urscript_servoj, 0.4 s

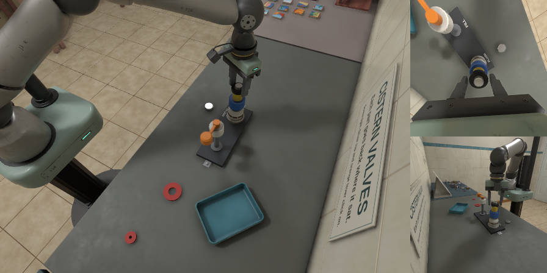R joints -57 54 -32 60 27 73 147, 537 446 160, 0 0 -100, -88 48 0, 51. Torso joints 526. Camera 712 -33 646, -30 46 -83, 87 49 -4
servoj([-0.9969, 0.9362, -0.5621, 1.0450, 0.4683, 1.2730, 2.5620])
rq_move(138)
set_torso([0.526])

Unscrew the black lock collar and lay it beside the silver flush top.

servoj([-1.0041, 0.9394, -0.5779, 1.0463, 0.4822, 1.2754, 2.6539])
rq_move(231)
